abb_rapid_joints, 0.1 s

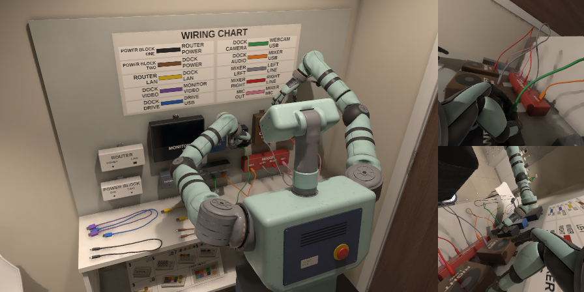R joints 108 60 -57 51 153 -118 -37, 615 -270 419, 33 -10 -94, -6 99 -13, 81, tips 13 -10 103, 18 89 104, 3 90 105. L joints 91 25 -52 69 97 -71 -18, 624 -77 234, 41 -2 -91, -4 100 -4, 3, tips 16 -28 90, 16 -49 92, 5 -38 53. Torso joints 207. Base. Camera -505 451 921, 82 -31 -48, -35 -94 1
T_ROB_R: MoveAbsJ [108.2,60.5,-57.4,51.0,153.0,-117.7,-36.8], vmax, fine, tool0;
T_ROB_R: g_MoveTo 80.6;
T_ROB_R: Set_thumb [12.6,-10.4,103.3];
T_ROB_R: Set_index [17.8,89.0,104.3];
T_ROB_R: Set_middle [3.4,89.6,105.3];
T_ROB_L: MoveAbsJ [90.7,24.9,-52.0,68.6,96.9,-71.0,-17.7], vmax, fine, tool0;
T_ROB_L: g_MoveTo 2.5;
T_ROB_L: Set_thumb [15.6,-28.1,90.1];
T_ROB_L: Set_index [15.8,-48.5,91.9];
T_ROB_L: Set_middle [5.3,-37.9,52.9];
Set_torso [206.5];
Set_base [0.0,0.0,0.0];

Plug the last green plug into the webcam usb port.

T_ROB_R: MoveAbsJ [108.2,60.3,-57.4,50.6,153.0,-117.8,-36.9], vmax, fine, tool0;
T_ROB_R: Set_thumb [12.6,-10.3,103.3];
T_ROB_L: MoveAbsJ [90.7,24.6,-51.6,67.2,97.5,-70.9,-19.3], vmax, fine, tool0;
T_ROB_L: g_MoveTo 0.0;
T_ROB_L: Set_thumb [17.6,-47.5,77.5];
T_ROB_L: Set_index [19.4,-29.5,78.0];
T_ROB_L: Set_middle [5.3,-38.0,52.6];
